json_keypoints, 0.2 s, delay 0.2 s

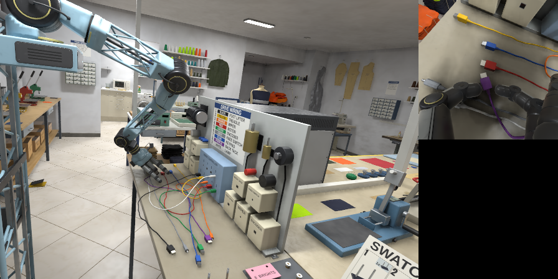R 531 295 16, 62 4 -78, 25 -96 15, 25, tips 0 -25 157, 30 125 157, 0 23 160, -30 124 158. Base. Camera 230 -982 565, 43 87 -24, 90 -41 11
{"arm": {"points": [456.4, 289.7, 109.3, 525.6, 316.5, 12.4, 537.1, 273.3, 19.2], "thumb": [0.0, -25.3, 157.4], "index": [30.3, 124.7, 156.9], "middle": [0.0, 23.1, 159.8], "ring": [-30.3, 123.7, 158.0]}, "base": [0.0, 0.0, 0.000]}

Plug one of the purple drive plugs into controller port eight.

{"arm": {"points": [456.3, 289.4, 106.6, 525.4, 316.5, 9.6, 536.9, 273.1, 16.3], "thumb": [0.0, -24.6, 157.2], "index": [30.3, 125.8, 156.3], "middle": [0.0, 23.4, 159.9], "ring": [-30.3, 125.1, 156.7]}}
